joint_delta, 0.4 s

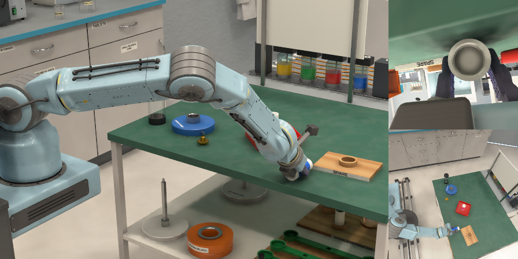R joints 68 74 38 82 28 5 88, 603 -435 20, 71 -3 -71, 4 100 -1, 37. Torso joints 556. Base. Camera -799 -1170 762, 73 57 -37, 61 -79 -2

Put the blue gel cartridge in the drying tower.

R500500500500500500500463 B500500500
